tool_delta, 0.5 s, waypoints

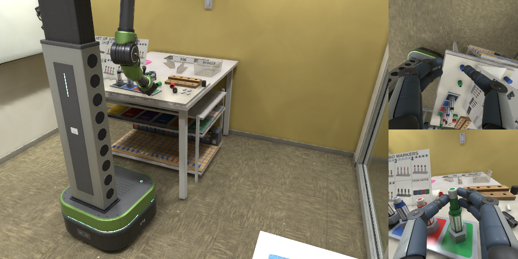R -263 550 1845, 20 -2 98, 98 2 -20, 12, tips 0 -15 145, 12 14 147, -12 15 147. L -881 431 2029, 0 100 0, 21 0 98, 39, tips 0 29 146, 12 -27 147, -12 -27 147. Base. Camera 1437, 1 45 89, 100 -2 0

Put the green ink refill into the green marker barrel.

R500500500500500500505t500497500i500503500m500503500 L500500500500500500501t500500500i500500500m500500500 B500500500
